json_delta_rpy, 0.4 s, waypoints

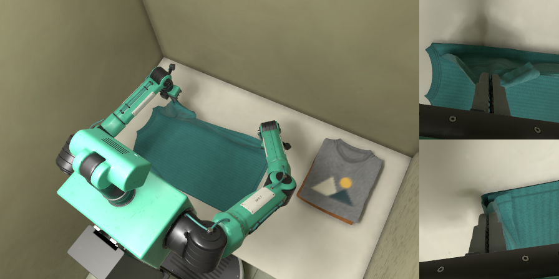R 676 -94 78, 12 1 -99, -99 -9 -12, 2. L 587 398 207, 11 1 -99, 10 -99 0, 3. Base. Camera 6 -495 1792, 28 35 -89, 58 -80 -13

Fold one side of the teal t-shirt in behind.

{"right": {"position": {"x": 14.3, "y": 1.1, "z": 3.4}, "rotation": {"roll": 0.3, "pitch": -1.7, "yaw": 0.0}, "grip": 0.00}, "left": {"position": {"x": 46.4, "y": 4.5, "z": 10.7}, "rotation": {"roll": -0.2, "pitch": 3.7, "yaw": 0.0}, "grip": 0.00}}
